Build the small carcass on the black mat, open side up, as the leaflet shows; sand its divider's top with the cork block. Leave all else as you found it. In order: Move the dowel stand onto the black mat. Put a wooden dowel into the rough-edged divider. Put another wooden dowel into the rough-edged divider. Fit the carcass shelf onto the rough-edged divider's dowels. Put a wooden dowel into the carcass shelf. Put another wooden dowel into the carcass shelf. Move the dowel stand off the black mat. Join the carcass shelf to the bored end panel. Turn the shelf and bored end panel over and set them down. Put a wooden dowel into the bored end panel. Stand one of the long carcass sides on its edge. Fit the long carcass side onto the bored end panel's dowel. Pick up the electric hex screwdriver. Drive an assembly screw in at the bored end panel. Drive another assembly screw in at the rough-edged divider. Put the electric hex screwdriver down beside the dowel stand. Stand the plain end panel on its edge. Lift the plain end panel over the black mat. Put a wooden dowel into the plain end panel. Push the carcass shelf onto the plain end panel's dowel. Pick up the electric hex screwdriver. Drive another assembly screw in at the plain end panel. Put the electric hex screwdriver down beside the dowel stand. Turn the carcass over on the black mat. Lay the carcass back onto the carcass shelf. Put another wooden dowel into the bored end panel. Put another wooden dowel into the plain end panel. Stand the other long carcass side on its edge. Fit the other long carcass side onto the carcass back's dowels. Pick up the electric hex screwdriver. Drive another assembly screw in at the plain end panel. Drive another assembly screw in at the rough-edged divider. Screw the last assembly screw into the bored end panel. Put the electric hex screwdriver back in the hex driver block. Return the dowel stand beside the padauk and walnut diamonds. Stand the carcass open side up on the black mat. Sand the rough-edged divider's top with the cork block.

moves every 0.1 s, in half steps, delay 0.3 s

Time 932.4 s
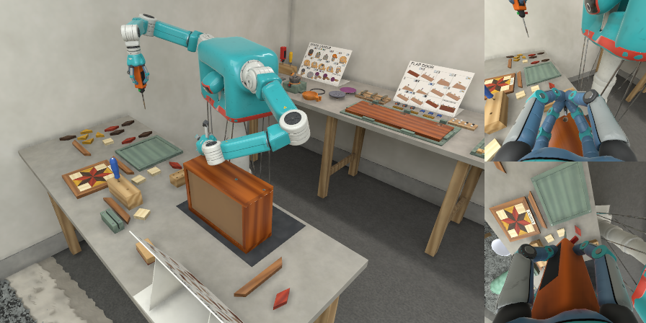C531 R375625645501600500594499465035t500477622i524500622m500525623r476500622e374577718 L456662561470526592562432539004t500508621i507500620m500490621r491500622e541626517

L500510500m501506497r505499497
L502510501m501506497r505499497
L502508501m501506497r505499497
L502508501r505499498
L502508501r505499498
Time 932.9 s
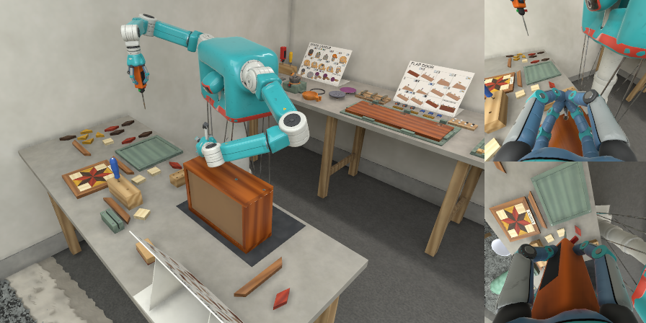C531 R375625645501600500594499465035t500477622i524500622m500525623r476500622e374577718 L456665561470526592562432539004t500508621i507500620m500490622r491500622e540628517

L502508501m501506498r505499498
L502508501m501506497r505499497
L502506501m501506497r505499497
L502506501t500498499i498500499m501505497r504499497
L502508501m501505497r504499497
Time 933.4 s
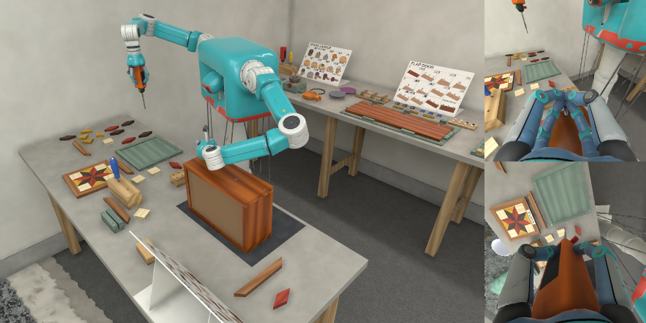C531 R375625645501600500594499465035t500477622i524500622m500525623r476500622e374577718 L456668561470526592562432539003t500508621i507500620m500490622r491500622e540630518

L502508501m501505497r504499498
L502504501i497500499m501505497r505499498
hold
L501498502
Lr505500497
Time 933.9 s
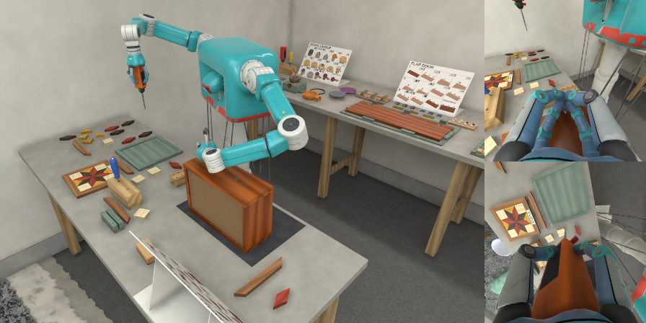C531 R375625645501600500594499465035t500477622i524500622m500525623r476500622e374577718 L456670561470526592562432539003t500508621i507500620m500490622r490500622e540631518

L502498501
Lt500500499i500500499m500503498r503500498
Lt500505501i506500501m500497500r497500500
Lt500510501i511500502m500491501r491500501
Lt500511502i512500503m500490502r490500502
